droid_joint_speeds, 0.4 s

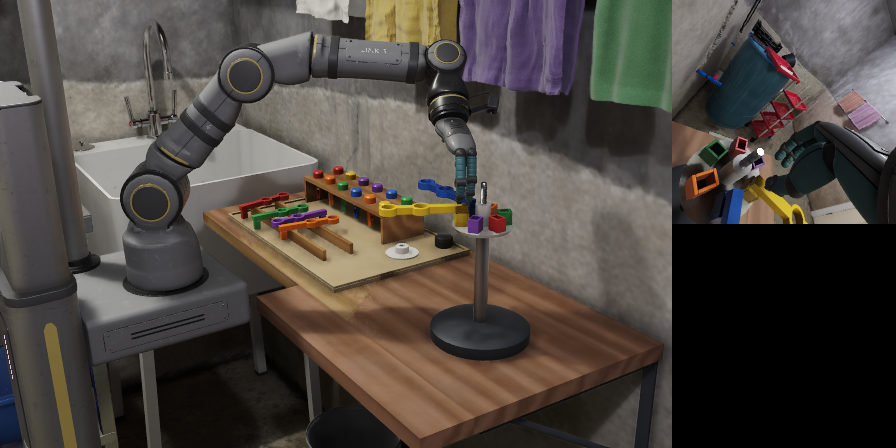R joints 29 34 -5 62 -42 83 91, 418 -376 252, -6 -11 -99, -49 -86 13, 21, tips 11 21 105, 18 55 105, 4 55 105. Torso joints 502. Base. Camera -320 -1281 632, 46 82 -34, 86 -51 -3

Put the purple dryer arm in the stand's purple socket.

[-0.04, -0.01, 0.01, -0.18, 0.00, 0.17, -0.12, 0.76, 0.000, 0.000, 0.000, 0.000, 0.000, 0.000, 0.000, 0.000, 0.000, 0.001, 0.000, 0.000, 0.000]
